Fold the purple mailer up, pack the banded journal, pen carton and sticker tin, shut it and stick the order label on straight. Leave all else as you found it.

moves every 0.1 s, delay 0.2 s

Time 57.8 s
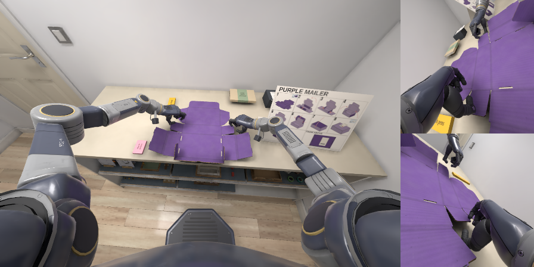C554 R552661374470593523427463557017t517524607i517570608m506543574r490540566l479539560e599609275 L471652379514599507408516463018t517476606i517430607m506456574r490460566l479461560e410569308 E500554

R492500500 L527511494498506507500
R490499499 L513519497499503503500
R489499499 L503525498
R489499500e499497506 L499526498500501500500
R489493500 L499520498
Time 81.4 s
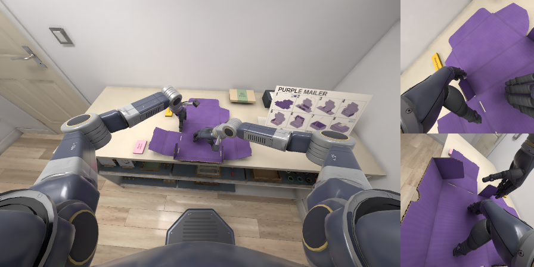C553 R506662348497600502412496548096t515487622i521607624m504607625r487608621l472605602e595588299 L476647373497596472492471404096t515514622i521392623m504394625r488390620l472393600e417582310 E500554

L498493484
L498494484498500500500m500511502
L498494483m500513503e491497496
L498495482498500500500m500515503e491496496
L498497483m500516503e491498495
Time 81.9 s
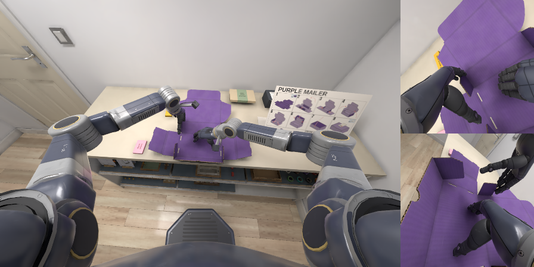C553 R506662348497600502412496548096t515487622i521607624m504607625r487608621l472605602e595588299 L475642365497596472492472404096t515515622i521392623m504386623r488390620l472393600e411581307 E500554

L499500488498500500500m500516503e495499497
L499503495498500500500m500516503
Rt501509502 L499504498
Rm498506500 Lm501514502
Lm501514502
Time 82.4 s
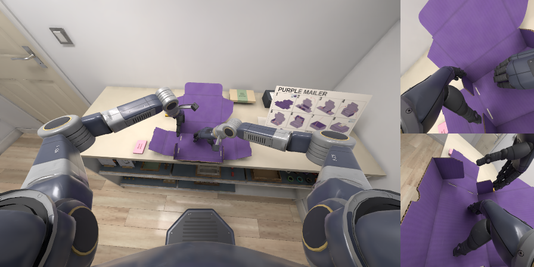C553 R507662348497600502412497548096t515487622i521607624m504607625r487608621l472605602e595588299 L475639360497596473492473404096t515515622i521392623m504390624r488390620l472393600e408579306 E500554

Rt501508502
hold
hold
Rm498505501 Lm500511502
Rt501507502
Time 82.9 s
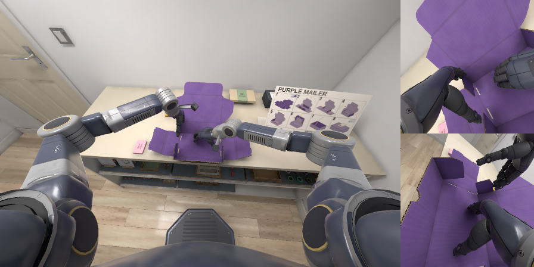C553 R507662348498600502412497548096t515487622i521607624m504608625r487608621l472605602e595588299 L475639360497596473492473404096t515514622i521392623m504393624r488390620l472393600e408579306 E500554

hold
Rt501506502 Lm500510503
hold
Lm501509502
hold
Rt502506501
Lm500508502
L499506496
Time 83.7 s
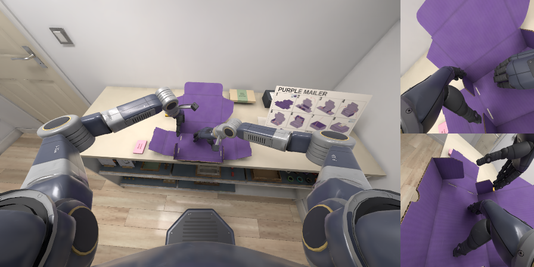C553 R506662348497600502412496548096t515486622i521607624m504607625r487608621l472605602e595588299 L475639360497596473492473404096t515514622i521392623m504393625r488390620l472393600e408579306 E500554

L498505488m500508501
Rt501505501 L497505481
L497507479
L498510479497500500500
L498512482
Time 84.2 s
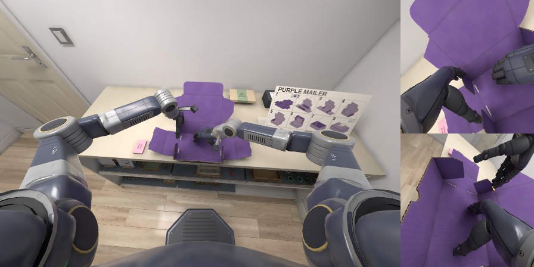C553 R507662348498600502412497548096t515487622i521607624m504608625r487608621l472605602e595588299 L474639357497597474492474404096t515514622i521392623m504391624r488390620l472393600e405580304 E500554

L498513485498500500500m500504502e495504495
L498512488m500500501e495503495
L498511490m500498501e497504496
Rm498504501 Lm500499501
L499511496
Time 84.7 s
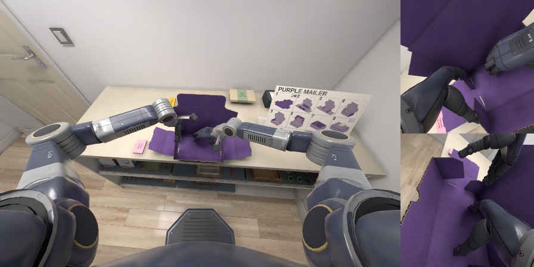C553 R507662348498600502412497548096t515487622i521607624m504608625r487608621l472605602e595588299 L474641348497597476492476403096t515514622i521392623m504396624r488390620l472393600e402581301 E500554

Rt502504501 Lm500502502
Lm500502502
R501518498t502498499i500509495m498511496r500507496l500506496 Lm500502502
R501512498t502497498i500510495m498513495
R501505499t503498498i500509495m498514494l500506496
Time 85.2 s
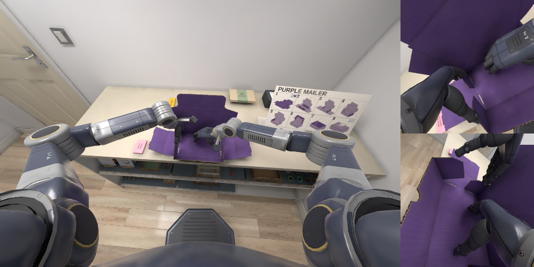C553 R507662348498600502412497548096t515487622i521607624m504608625r487608621l472605602e595588299 L474641347497597477492477403096t515515622i521392623m504392623r488390620l472393600e401582300 E500554

R502496499t505500499m500507496 Lm500501503
R501485499t501504503i500488504m501490505r500493504l500491506 Lm499498503
R500469499t499507504i500482504m502482506r500487504l500485509
R501460499t498507504m502482506r500487503e508477503 Lm499496502
R502457498499499500500t499509502i500490500m501485502r500489501e508474503 Lm500496501
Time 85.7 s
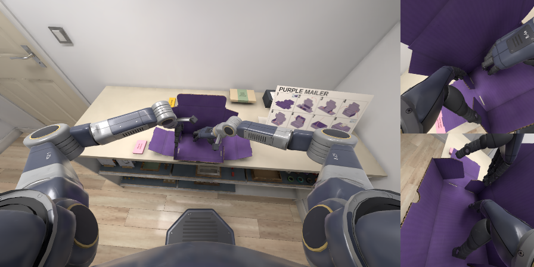C554 R507659346500600500412500548096t517486621i521610622m502620620r487613618l472610598e595586298 L474641346497597477492477403096t515515622i521392623m504395624r488390620l472393600e401581299 E500554

R505461496498497500500t499507500i500491499m500488500r500487500l501493503e510479499 L498511497m500496501
R511471491498494500500t499511500i500489500m500489500r500487500l501493503e513488493 Lm500495500
R516482487497492501500i500489500m500488500r500488500l501493503e515496488
R520490484496490501500t500508499i500488500m500488500r500488500l500490501e516500485 Lm500494500
R523495482496488501500t500510500i500488500m500488500r500488500l500488500e515505483
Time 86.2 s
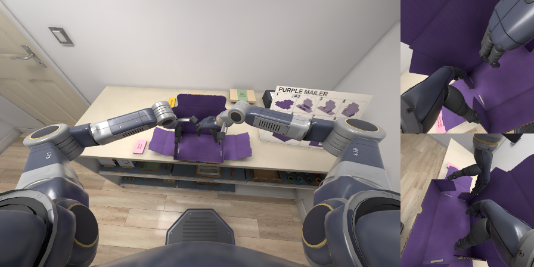C554 R510639344500600499410500544077t515499625i521587625m504594625r487591621l472593608e601576298 L474641346497597477492477403096t515514622i521392623m504394625r488390620l472393600e401581299 E500554

R524496481496487501500t500511500i500488500m500488500r500488500l500490500e515505482 Lm500494500
R523497482495488501500t500511500i500495500m500488500r500488500l500489500
R520499484496490501500t500510500i500494500m500488500r500490500l500490500 Lm500493500
R517503487497491501500t500510500m500495500r500495500l500496500
R512507490497493501500t500511500m500495500r500497500l500496500 Lm500493500
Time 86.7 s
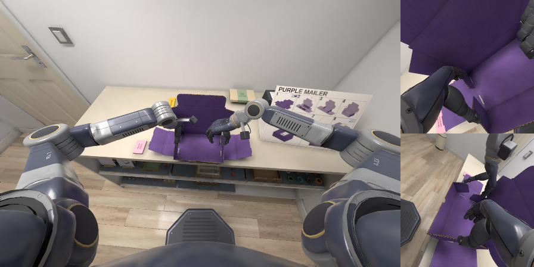C554 R522635334498600491403501523044t515514625i521570626m504576625r487573622l473577609e610577289 L474641346497597477492477403096t515515622i521392623m504393624r488390620l472393600e401582299 E500554

R508511493498495500500t501508499i500495499m500497499
R505516496t500501500i500499500m500499500l500499500 Lm500492500
R502519499499499500500t500504499i500498500m500499500l500499500e498507499
R500520500t501514496i500494498m500496499
R499517500t500501500i500501500m500499500 Lm500491500
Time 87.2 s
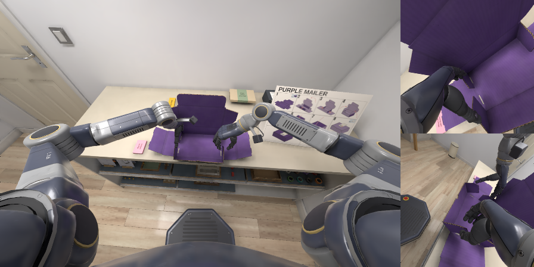C554 R529639329498599488401500512025t515526624i521564625m504567625r487567622l473569609e612582284 L474641346497597477492477403096t515515622i521392623m504393624r488390620l472393600e401582299 E500554

R499510500
Rt499493502m500501501
hold
Rt500504500i500496500m500495500r500495500l500495500 Lm501490499
Rt500505500
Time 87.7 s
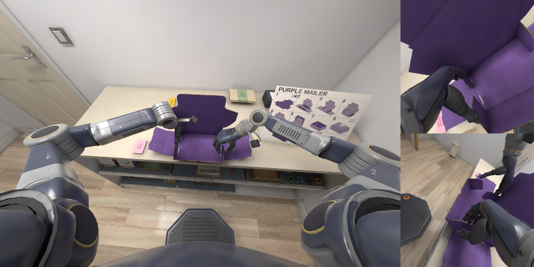C554 R529646329498599487401500511023t515528624i521566625m504567625r487567622l472569609e611585283 L474641346497597477492477403096t515515622i521392623m504392624r488390620l472393600e401582299 E500554

Ri500495500m500494500r500495500l500494500
Rt500504500i500495500m500495500r500495500l500494500 Lm501489499
Rt500503500i500495500m500495500r500495500l500494500 Lm500489499
Rt500504500i500495500m500495500r500495500l500494500
Rt500504500i500495500m500495500r500495500l500494500
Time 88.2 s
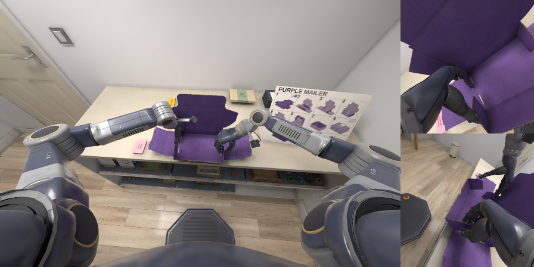C554 R529646329498599487401500511011t515533624i521560625m504559625r487560622l472561610e611585284 L474641346497597477492477403096t515515622i521392623m504392624r488390620l472393600e401582299 E500554

Rt500504500i500495500m500495500r500495500l500495500
Rt500504500i500495500m500495500r500495500 Lm500488499
Rt500502500i500496500
Rt501509497i500496498m500498498r500495500l501496500 Lm500488498
Rt502521491i499491495m501496497
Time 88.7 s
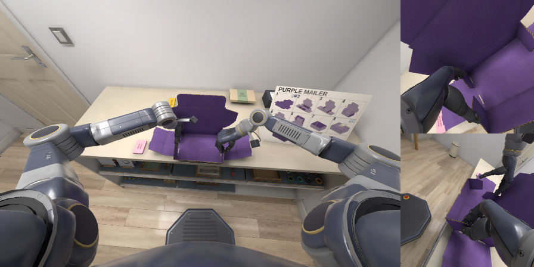C554 R529646329498599487401500511001t515537625i521553626m504553626r487553622l472554610e611585284 L474641346497597477492477403096t515515622i521392623m504392624r488390620l472393600e401582299 E500554

Rt504532484i498486492m501493495r501495498 Lm501488498
Ri498485493r502494497
Ri500484493m500492496r502493497
Ri503484493r501494497
Rl500499500
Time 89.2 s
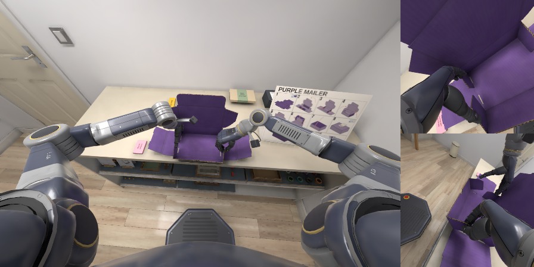C554 R529646329498599487401500511000t515540624i517552624m504552625r487551622l473550610e611585284 L474641346497597477492477403096t515515622i521392623m504391624r488390620l472393600e401582299 E500554

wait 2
Lm501488499
hold
R499501502 Lm502488499
hold
R499500502
hold
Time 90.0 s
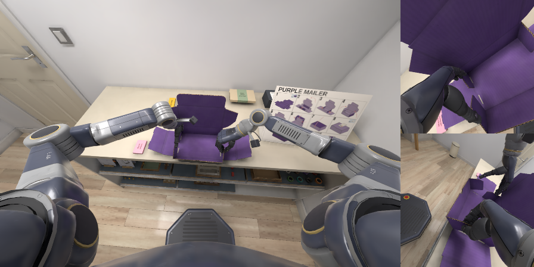C554 R529646329498599487401499511000t515540624i520552625m504552625r487551622l473549610e611585284 L474641346497597477492477403096t515515622i521392623m504391624r488390620l472393600e401582299 E500554

R499500501
Rt502529486r501494497
R499503503501501499500 Lm501489498
R499507506503501499500
R500509509506500499500 Lm501490498
R501511512509500499500i500485493r502492496 Lt500501499i500499499m501490498
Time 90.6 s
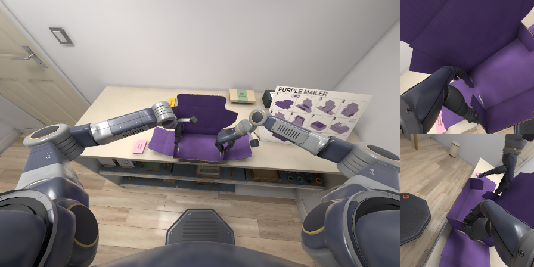C554 R529647330498599488401500512000t515540624i520551625m503552625r487551622l473549610e610585284 L474641346497597477492477403096t515515622i521392623m504390624r488390620l472393600e401582299 E500554

R501513513510500498500 L499512499496500499500t500502499i500498499m501489497r500499499l500499499
R501513512509500498500r502495498 L498513498499500499500t500501499m501491498
R500512510508500499500e500502499 L498516497502500499500t500504498i500496498m501487496r500496497l500496497
R501511508507500499500e500503498 L498518497506500499500m501487496r500496498
R501508505505500499500e500503498 L498519497509500499500
